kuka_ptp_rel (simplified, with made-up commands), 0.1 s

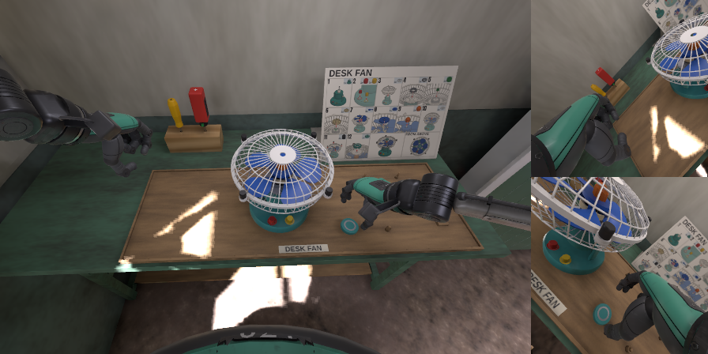R joints 58 76 -89 125 34 -42 53, 399 -227 924, 0 1 -100, 95 30 0, 70, tips 15 5 124, 23 87 125, 6 92 125, -10 40 66, -21 39 59. L joints 71 86 -71 133 65 -60 40, 409 253 1090, 0 0 -100, -97 22 0, 14, tips 18 -26 107, 17 -68 108, 6 -43 74, -10 -40 66, -21 -39 59. Torso joints 373. Base. Head 0 49. Camera 87 0 1427, 64 0 -77, 0 -100 0

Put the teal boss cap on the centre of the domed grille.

R: PTP_REL {A1 -1.37, A2 -0.81, A3 -0.24, A4 -1.31, A5 -2.10, A6 0.97, A7 1.24}
R: GRIP(59.2)
R: SET_thumb({thumb_x 0.0, thumb_y 1.2, thumb_z -0.1})
R: SET_index({index_x 0.0, index_y -1.6, index_z 0.0})
L: GRIP(14.0)
